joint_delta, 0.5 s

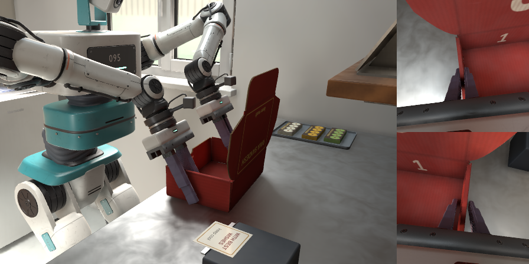R joints 110 41 -119 116 -115 61 -98, 531 -169 26, 51 3 -86, 3 -100 -1, 30. L joints 120 17 -125 109 -103 59 -82, 524 71 44, 50 2 -87, 4 -100 0, 8. Torso joints 301. Base. Camera 878 -794 404, -46 83 -30, 87 49 3

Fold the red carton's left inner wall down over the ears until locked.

R536500523489564527456500 L492499496501487495509492 B500500500
